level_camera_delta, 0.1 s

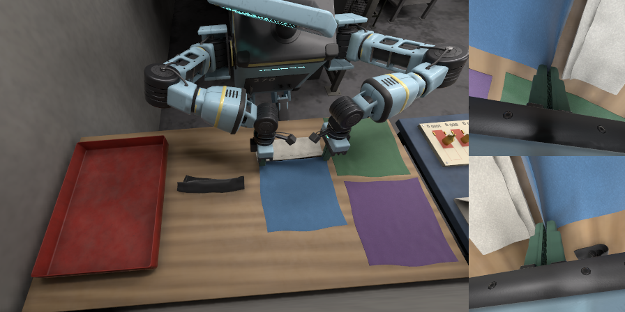R 75 712 392, 1 99 -14, 4 -14 -99, 3. L 306 711 408, 1 99 -14, -12 14 98, 3. Base. Camera 1597, -3 86 51, 100 4 0

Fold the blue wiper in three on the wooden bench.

R500500500500500500502 L500500500499500500502 B500500500
